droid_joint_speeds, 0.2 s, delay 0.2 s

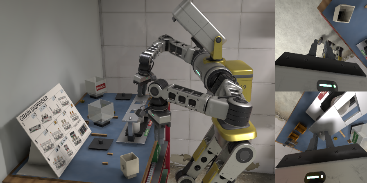R joints 106 62 -104 128 -94 89 111, 367 -249 931, 12 -13 -98, 71 71 0, 24. L joints 120 84 -108 118 -82 98 -129, 343 369 976, 0 0 -100, 28 -96 0, 24. Torso joints 366. Base. Camera 484 1582 1628, -5 -94 -35, -100 6 -3

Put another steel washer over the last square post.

[0.09, 0.02, 0.12, -0.13, 0.16, 0.08, -0.43, 0.61, 0.00, -0.01, 0.00, 0.00, 0.00, 0.00, 0.00, 0.78, 0.000, 0.000, 0.000, 0.00]
